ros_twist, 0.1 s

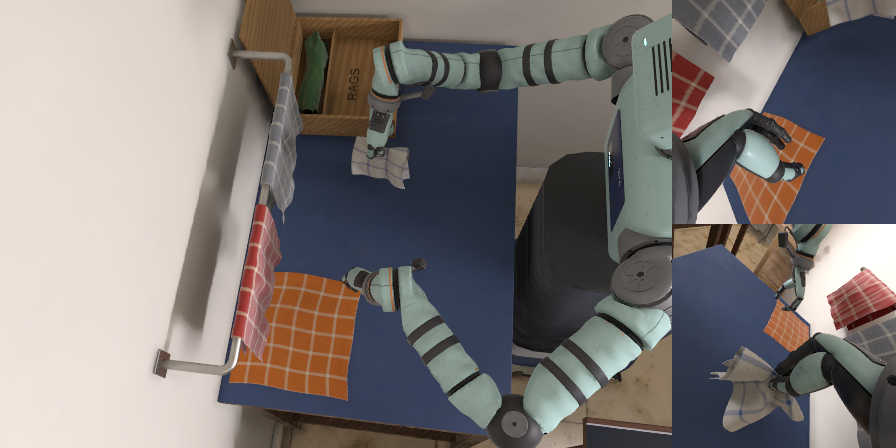R 543 -75 200, 1 -4 -100, 30 95 -4, 0, tips 12 30 105, 17 42 105, 3 42 105. L 548 208 121, -8 3 -100, -90 42 9, 31, tips 13 -17 105, 18 -61 105, 3 -61 105. Base. Camera 453 565 1364, 13 -37 -92, -99 -12 -9

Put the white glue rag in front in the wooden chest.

right_twist: {linear: {x: 0.037, y: -0.111, z: 0.058}, angular: {x: -0.07, y: -0.03, z: -0.55}}
right_gripper: {position: 0.000}
right_thumb: {thumb_x: 0.000, thumb_y: 0.000, thumb_z: 0.000}
right_index: {index_x: 0.000, index_y: 0.000, index_z: 0.000}
right_middle: {middle_x: 0.000, middle_y: 0.000, middle_z: 0.000}
left_twist: {linear: {x: 0.000, y: 0.000, z: 0.000}, angular: {x: 0.00, y: 0.00, z: 0.00}}
left_gripper: {position: 0.031}
left_thumb: {thumb_x: 0.000, thumb_y: 0.000, thumb_z: 0.000}
left_index: {index_x: 0.000, index_y: 0.000, index_z: 0.000}
left_middle: {middle_x: 0.000, middle_y: 0.000, middle_z: 0.000}
cmd_vel: {linear: {x: 0.000, y: 0.000}, angular: {z: 0.00}}
